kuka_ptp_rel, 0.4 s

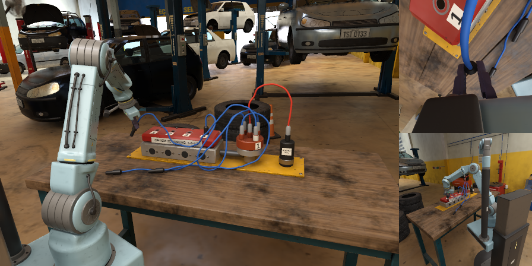R joints -19 21 22 98 -39 61 58, 499 284 179, 27 1 -96, -37 -92 -11, 19. Torso joints 483. Base. Camera -201 -666 529, 72 61 -33, 63 -78 -5

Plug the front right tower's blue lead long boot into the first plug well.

PTP_REL {A1 -4.20, A2 4.01, A3 -4.38, A4 -5.83, A5 -17.45, A6 -2.46, A7 4.50}
GRIP(0.0)
